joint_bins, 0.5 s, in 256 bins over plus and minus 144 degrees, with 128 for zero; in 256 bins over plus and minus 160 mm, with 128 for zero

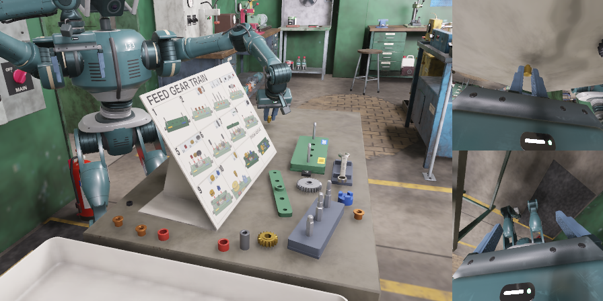R joints 129 40 -93 116 -54 97 -103, 328 -129 1084, 0 0 -100, 0 -100 0, 110. L joints 110 48 -133 66 -72 105 -11, 438 460 896, -53 19 -83, -34 -94 0, 16. Torso joints 315. Base. Camera 1454 -185 1274, -84 39 -39, 43 90 -2

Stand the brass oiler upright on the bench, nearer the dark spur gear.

128 128 128 128 128 128 128 255 128 128 128 128 128 128 128 1 128 128 128 128
